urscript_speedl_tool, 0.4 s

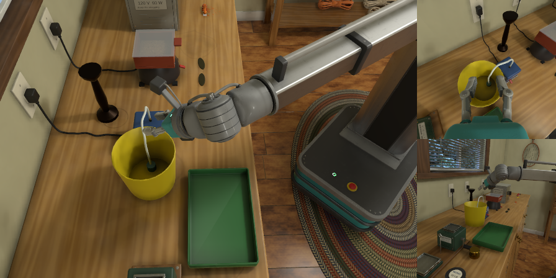R -122 586 440, -72 59 38, 47 0 88, 35. Camera 839, 0 83 56, 100 0 0

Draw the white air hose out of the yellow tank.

speedl(in_tool([-0.080, -0.001, 0.057, 0.00, 0.00, 0.00]), a=5)
rq_move(128)
